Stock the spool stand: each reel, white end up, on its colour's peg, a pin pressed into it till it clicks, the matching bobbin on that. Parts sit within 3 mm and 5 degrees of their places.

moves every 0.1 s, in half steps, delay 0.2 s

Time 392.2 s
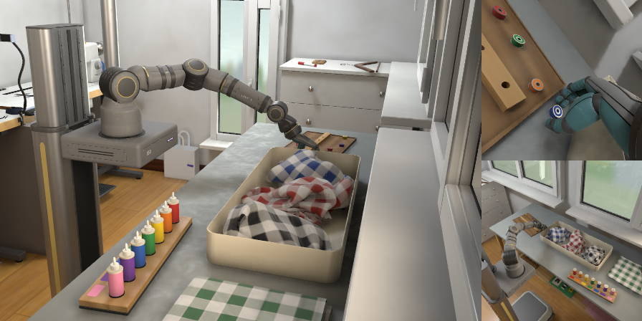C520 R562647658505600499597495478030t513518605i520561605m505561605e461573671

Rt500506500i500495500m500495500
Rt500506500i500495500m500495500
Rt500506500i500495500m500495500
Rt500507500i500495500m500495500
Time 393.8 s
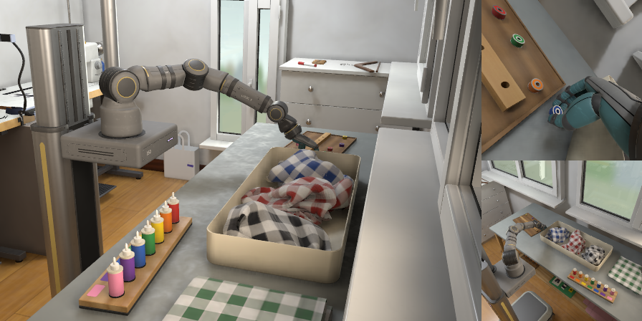C520 R562646658505600499597495478013t513525605i520550606m505551605e461573671

R499460498
R500466498
hold
hold
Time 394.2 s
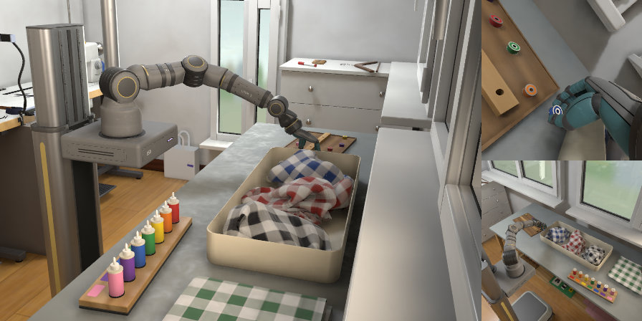C520 R562641657505600499597494478014t513525605i520550605m506552606e460569671

hold
hold
R474494506e482484524
R447488516
R420482523
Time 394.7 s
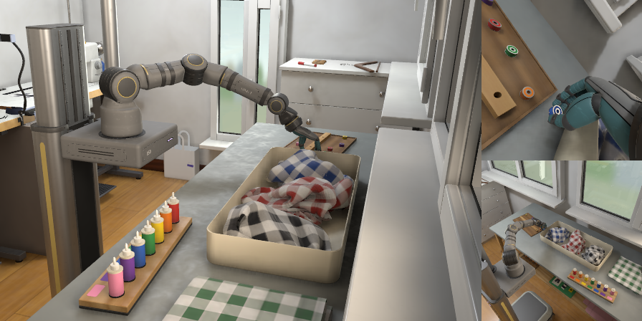C520 R562640657505600499597495478013t513525605i520550605m506552606e460569672

R407482526500502502500
R401484527495512503500m499494498
R399484526493522504500t501509498i499496499
R398480522491530504500t501510497
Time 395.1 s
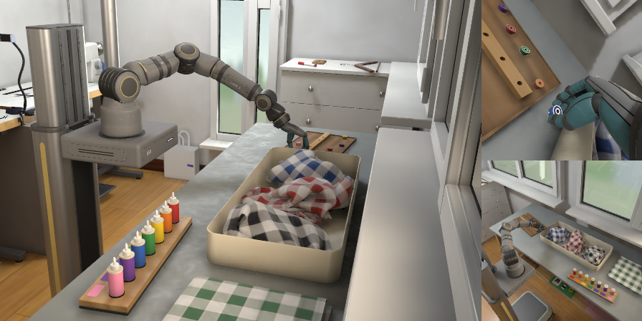C520 R548637662505600498597494477013t513525605i520550605m505552606e451558680

R396476511491534504500
R397474493490538506500i499496498e401522566
R398472470490538506500e410524554
R409472442490540506500
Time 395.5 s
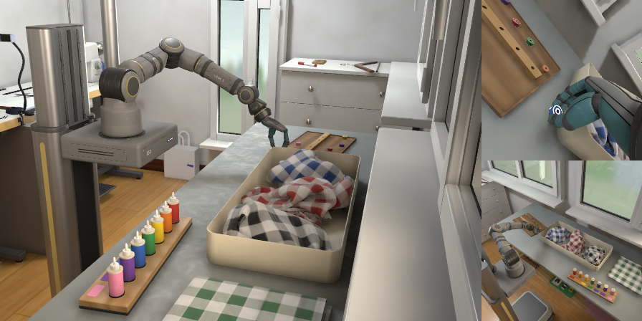C520 R531634664502600493592495461013t513525605i520550605m505551606e435558692

R421472419490538506500
R437476398492538506500
R449478382492538508500
R459480374494538507500e525506492
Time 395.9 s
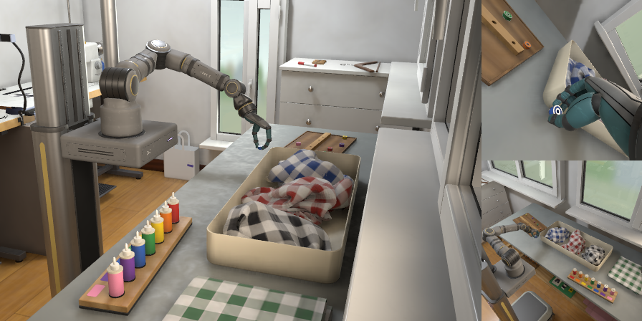C520 R517630653497599488582495443013t513525605i520550605m505551606e426560697

R462480371494536507500
R464482371494534507500
R464480371496530507500
R464482371497528505500
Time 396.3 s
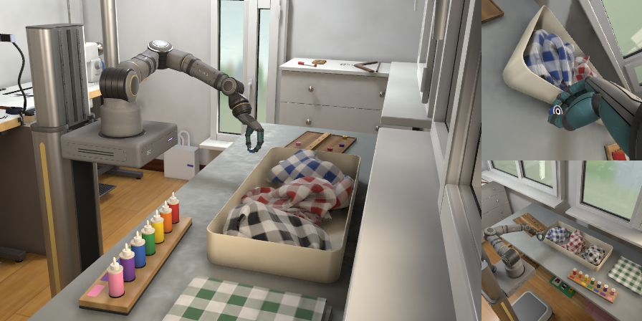C520 R511627633491599486568496427013t513525605i520550605m505551606e430560695

R462480371497526505500t500507499i499497500m500495498e552486466
R460482370497522503500e553484462
R458480372499520504500e555480454
R458482372500516502500t500508498
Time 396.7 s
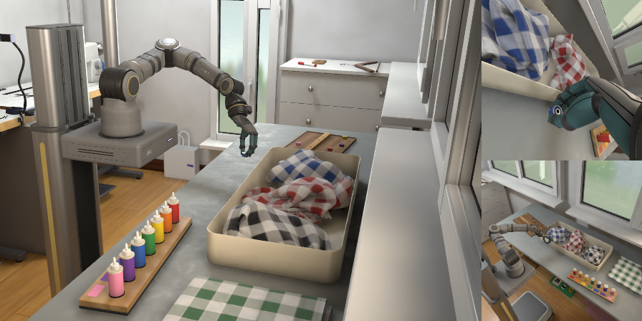C520 R504624612486598487557497418014t513525605i520550606m505551606e439557690

R455482373500514502500
R455482373500510502500
R453482375
R451482374500504500500e540450413
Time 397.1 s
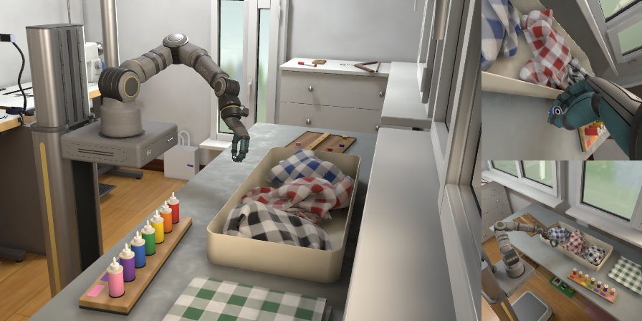C520 R497621592484598488550498413013t513525605i520550606m505551606e447551680

R451482376e534448405
R449482376500504498500
R449482376
R449484376502502499500
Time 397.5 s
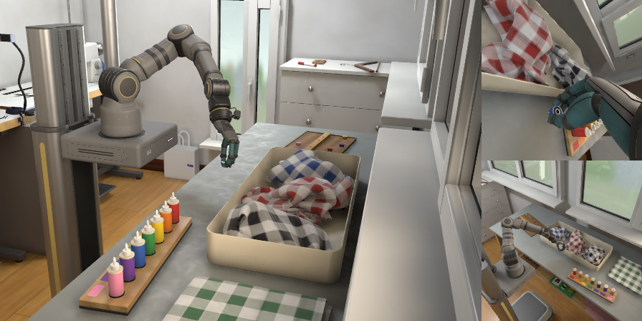C520 R490618571483598489548498412013t513525605i520550606m505551606e454542665

R449486376502502499500
R447488375503502497500e498466378
R447492375503502495500e491476380
R445494375e487486379
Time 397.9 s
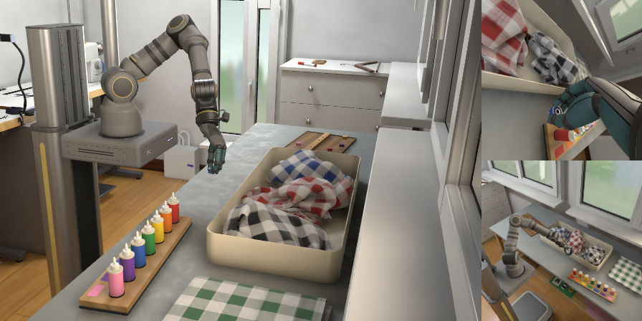C520 R481616551484598490547499412013t513525605i520550606m505551606e455535645

R444496377504502493500e484494383
R444498377504502493500t499509498i500496498
R444498377504502493500
R442500376504500493500t499510497
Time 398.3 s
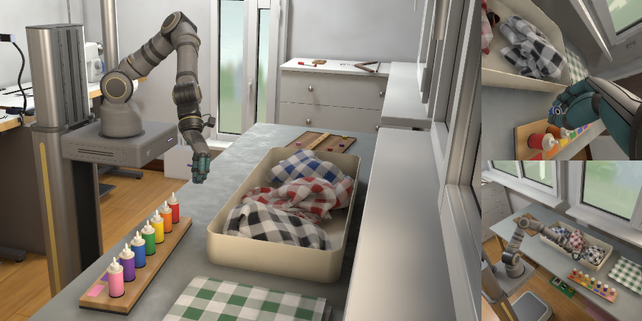C520 R472615531487599493546500411013t513525605i520550606m505551606e453534626

R442502376504500491500
R442502376504500491500m500494497e471546392
R442502378505502489500t501510497e467556393
R442502378505502489500e461566393
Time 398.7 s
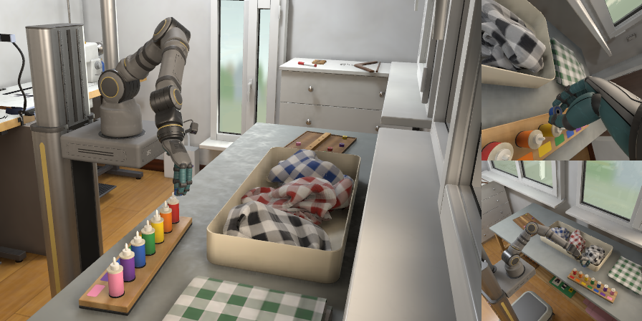C520 R464616511491600496546500411013t512525605i520550605m505551606e449539607

R444502379505502489500
R448504388505500489500
R452506402502500490500
R460514422498500491500
